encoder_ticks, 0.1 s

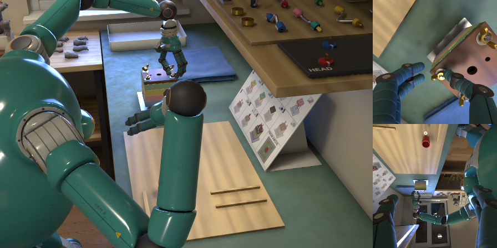R joints 40 66 39 128 131 -102 -105, 302 -243 332, 8 76 -64, -100 10 -1, 126, tips 0 -75 146, 12 74 147, -12 74 147. L joints 124 75 -114 76 -60 70 134, 586 362 147, 4 -9 -99, -45 89 -10, 32, tips 0 23 144, 12 -26 147, -12 -26 147. Torso joints 420. Base. Camera -23 -1096 877, 35 78 -52, 91 -42 0
2508,2794,2489,3506,3536,889,848,126,0,-75,146,12,74,147,-12,74,147,3461,2899,749,2909,1369,2845,3572,32,0,23,144,12,-26,147,-12,-26,147,420,0,0,2048

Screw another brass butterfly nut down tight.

2509,2794,2489,3505,3536,889,847,126,0,-75,146,12,74,147,-12,74,147,3434,2854,765,2808,1391,2869,3522,36,0,28,145,12,-26,147,-12,-26,147,420,0,0,2048
